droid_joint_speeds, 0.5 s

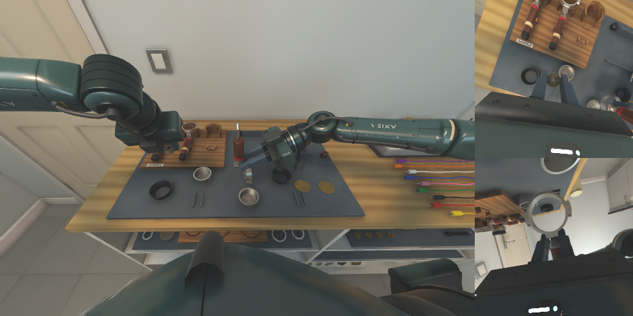R joints 91 60 -103 116 -33 36 108, 402 -69 152, -1 90 -43, -100 -1 0, 20. L joints 118 39 -105 124 -99 78 87, 444 119 194, 49 1 -87, 1 -100 0, 25. Torso joints 385. Base. Camera 111 -12 456, 71 -10 -70, -14 -99 0

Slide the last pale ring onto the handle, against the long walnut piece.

[0.00, 0.00, 0.00, 0.00, 0.00, 0.00, 0.00, 1.00, 0.09, -0.07, 0.24, -0.04, 0.31, -0.13, -0.67, 1.00, 0.001, 0.000, 0.000, 0.000]
